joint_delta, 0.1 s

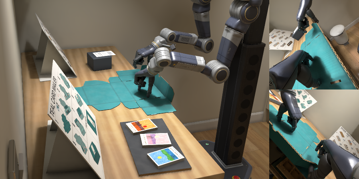R joints -8 -8 -10 113 -7 -50 2, 455 -87 889, 32 2 -95, 91 27 31, 35, tips 15 12 111, 15 81 112, 6 43 75, -10 40 66, -21 39 59. L joints 0 22 3 83 34 -90 -80, 499 118 857, 16 4 -99, -20 98 0, 45, tips 13 -7 124, 13 -90 125, 6 -43 73, -10 -41 65, -21 -40 58. Torso joints 629. Base. Camera 970 1481 1544, -27 -86 -43, -96 28 3

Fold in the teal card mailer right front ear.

R484606476447489392540499t500501500i500501500m500500500r500500500l500500500 L501496499481495508492504t502503500i502499500m500500500r500500500l500500500 T499 B500500500
